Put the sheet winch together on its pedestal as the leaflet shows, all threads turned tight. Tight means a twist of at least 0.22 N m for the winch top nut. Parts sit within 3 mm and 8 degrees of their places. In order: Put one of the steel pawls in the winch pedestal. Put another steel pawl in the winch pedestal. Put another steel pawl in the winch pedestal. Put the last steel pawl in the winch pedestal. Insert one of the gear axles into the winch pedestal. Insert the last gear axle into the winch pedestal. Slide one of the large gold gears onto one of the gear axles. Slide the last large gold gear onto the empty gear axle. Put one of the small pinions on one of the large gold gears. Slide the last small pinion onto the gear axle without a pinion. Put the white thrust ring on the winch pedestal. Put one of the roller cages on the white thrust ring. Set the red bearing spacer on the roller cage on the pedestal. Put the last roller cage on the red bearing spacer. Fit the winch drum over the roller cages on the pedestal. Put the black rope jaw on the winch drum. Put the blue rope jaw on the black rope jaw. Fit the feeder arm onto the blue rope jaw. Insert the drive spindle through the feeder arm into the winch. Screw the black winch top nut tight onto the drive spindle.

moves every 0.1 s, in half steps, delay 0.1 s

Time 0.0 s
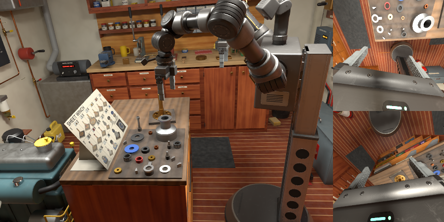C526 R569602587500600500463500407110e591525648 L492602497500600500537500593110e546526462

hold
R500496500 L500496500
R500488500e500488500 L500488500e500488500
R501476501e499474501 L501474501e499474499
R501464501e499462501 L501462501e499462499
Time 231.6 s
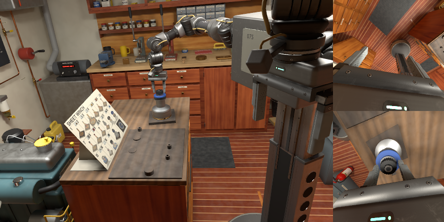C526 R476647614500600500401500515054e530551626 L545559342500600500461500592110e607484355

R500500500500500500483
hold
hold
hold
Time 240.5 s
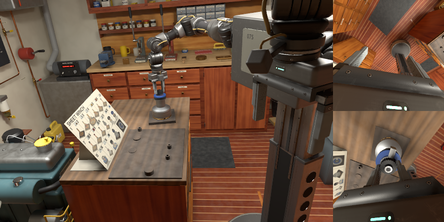C526 R476647614500600500593500537042e530552626 L545559342500600500461500592110e607484355

R500500500500614500500
R500500500500614500500
R500500500500614500500
R500500500500612500500
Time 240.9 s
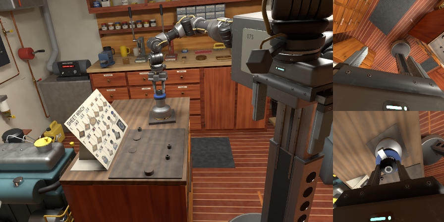C526 R476647614500600500590500456042e530552626 L545559342500600500461500592110e607484355

R500500500500614500500
R500500500500614500500
R500500500500612500500
R500500500500612500500e501508501 Le500500500
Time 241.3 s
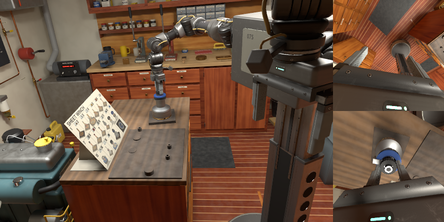C526 R476647614500600500529500404042e529552626 L545559342500600500461500592110e607484355

R500500500500612500500
R499500499500614500500
R500500500500608500500
R500500500500590500500
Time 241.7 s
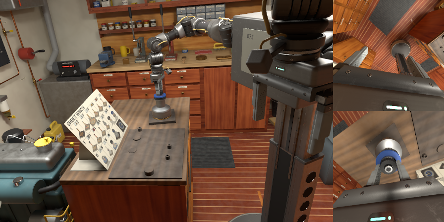C526 R476647614500600500450500414042e530553626 L545559342500600500461500592110e607484355

R500500500500566500511
R500498500500536500500
hold
R500500500
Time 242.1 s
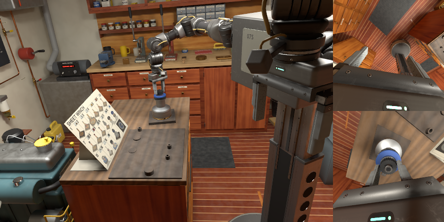C526 R476647614500600500420500441053e530553626 L545559342500600500461500592110e607484355

R500500500500500500500
hold
hold
R500500500500460500500
R500500500500420500500
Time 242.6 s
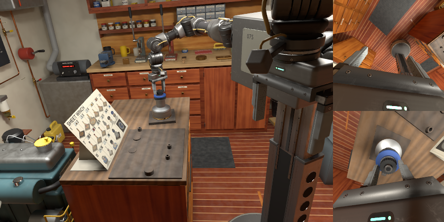C526 R476647614500600500426500433053e530553626 L545559342500600500461500592110e607484355

R501500499500398500500
R501500499500392500500
R500500500500388500500
R500500500500386500500
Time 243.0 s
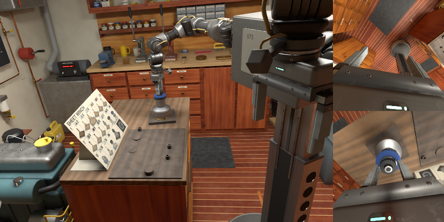C526 R476647614500600500493500400053e530553626 L545559342500600500461500592110e607484355

R500500500500386500500
R500500500500388500500
R500500500500388500500
R500500500500388500500
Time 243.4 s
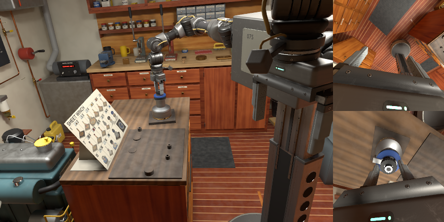C526 R476647614500600500569500428053e529552626 L545559342500600500461500592110e607484355

R500500500500388500500
R500498500501388501500
R500498500501386501500
R501500499500388500500
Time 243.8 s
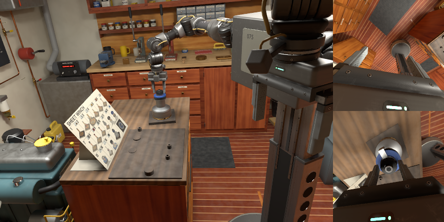C526 R476647614500600500600500502053e530552626 L545559342500600500461500592110e607484355

R501500499500388500500
R500500500500388500500e501506501 Le500500500
R500500500500388500500
R499498499500386500500
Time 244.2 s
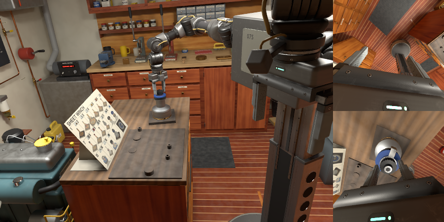C526 R476647614500600500567501574053e530553626 L545559342500600500461500592110e607484355

R501500501501388499500
R500500500500386500500
R500500500500386500500
R500500500500388500500
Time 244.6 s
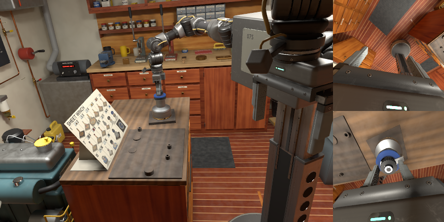C526 R476647614500600500491500600053e529552626 L545559342500600500461500592110e607484355

R500500500500386500500
R500500500500390500500
R500500500500388500500
R500500500500390500500
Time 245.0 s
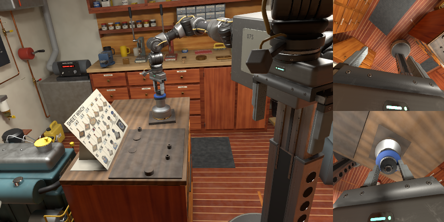C526 R476647614500600500421500562053e529552626 L545559342500600500461500592110e607484355

R500498500500408500500
R501498499500434500500
R503500500500464500500
R500500500
